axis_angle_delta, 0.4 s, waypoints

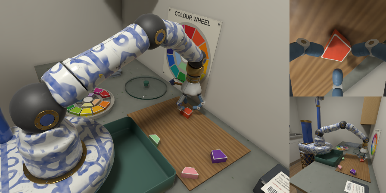R 655 103 52, 0 0 -100, 100 7 0, 47, tips 0 -32 132, 27 16 133, -28 16 133. Base. Camera 71 -413 614, 45 69 -56, 85 -53 3

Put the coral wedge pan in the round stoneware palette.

position: 0.3 -0.3 -0.3; rotation: -0.40 -0.77 0.50 0.4; gripper: 4.7; thumb: 0.0 0.0 0.0; index: 0.0 0.0 0.0; middle: 0.1 0.0 0.0
base: 0.0 0.0 0.0
